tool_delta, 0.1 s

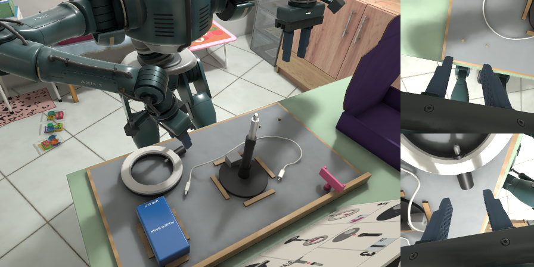R -36 525 529, 24 94 24, -70 0 71, 44. L 254 364 683, 7 99 -13, -89 0 -47, 40. Base. Camera 598, 2 69 72, 100 -3 0

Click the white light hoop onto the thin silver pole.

R505501513 L500500500 B500500500
